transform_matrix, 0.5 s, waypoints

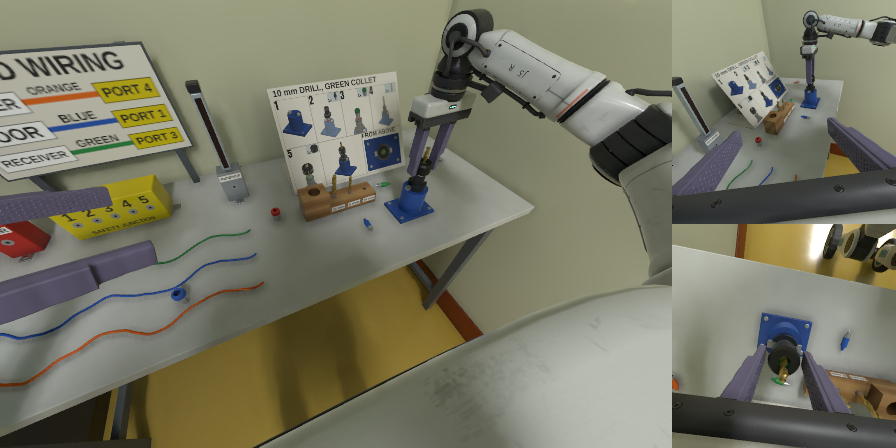R 518 -413 147, 0 0 -100, -8 100 0, 54. L 386 135 289, 45 -82 -35, -87 -49 2, 128. Camera 143 -29 471, 62 -25 -74, -37 -93 0
right matrix: -0.997 -0.078 0.002 0.518 -0.078 0.997 0.003 -0.413 -0.002 0.003 -1.000 0.147; gripper: 0.054
left matrix: 0.193 -0.874 0.446 0.386 -0.299 -0.486 -0.821 0.135 0.935 0.025 -0.355 0.289; gripper: 0.128

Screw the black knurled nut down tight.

right matrix: -0.997 -0.076 0.002 0.518 -0.076 0.997 0.003 -0.413 -0.002 0.003 -1.000 0.147; gripper: 0.033
left matrix: 0.193 -0.874 0.447 0.386 -0.299 -0.486 -0.821 0.135 0.935 0.025 -0.355 0.290
